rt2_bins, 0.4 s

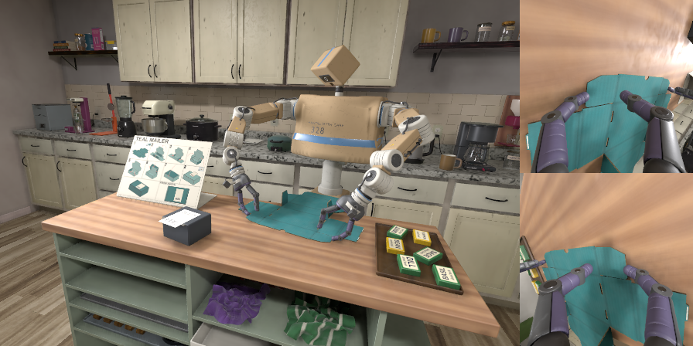R 546 -156 35, 15 55 -82, -21 -79 -57, 46, tips 0 -29 146, 0 34 147. L 551 148 35, 14 -56 -82, 18 -80 57, 46, tips 0 29 146, 0 -34 148. Base. Camera 1411 366 468, -84 -48 -27, -50 86 3

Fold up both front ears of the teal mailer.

0 127 139 144 97 117 127 186 128 128 128 128 123 128 126 117 144 158 116 129 185 128 128 128 128 132 127 128 128 128
